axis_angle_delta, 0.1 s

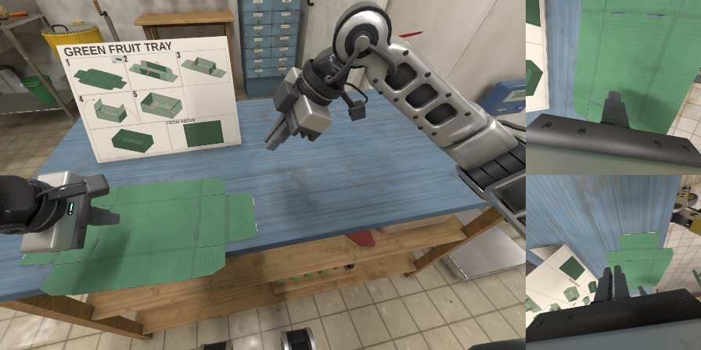R 437 -69 167, 17 47 -86, -98 -3 -21, 6. L 366 255 65, 41 -11 -91, -91 0 -41, 0. Base. Head -7 47. Camera 119 -10 412, 68 -9 -73, -13 -99 0

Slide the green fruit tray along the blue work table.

right position: 0.9 0.7 -4.6; rotation: -0.92 -0.12 -0.36 8.3; gripper: 0.0
left rotation: -0.71 -0.69 0.14 0.1; gripper: 0.0
base: 0.0 0.0 0.0
